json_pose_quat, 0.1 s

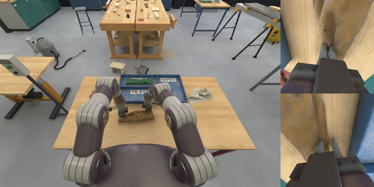R 504 -63 814, 1 0 -100, 99 10 1, 29. L 456 145 814, 0 0 -100, -100 0 0, 10. Base. Head 0 52. Camera 18 0 1687, 61 0 -79, 0 -100 0
{"right": {"position": [0.504, -0.063, 0.814], "rotation": [0.003, 0.670, 0.743, 0.003], "gripper": 0.029}, "left": {"position": [0.456, 0.145, 0.814], "rotation": [0.001, 0.707, -0.707, 0.000], "gripper": 0.010}, "base": [0.000, 0.000, 0.000], "head": [0.000, 0.909]}

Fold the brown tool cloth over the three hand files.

{"right": {"position": [0.504, -0.063, 0.811], "rotation": [0.002, 0.670, 0.743, 0.003], "gripper": 0.026}}
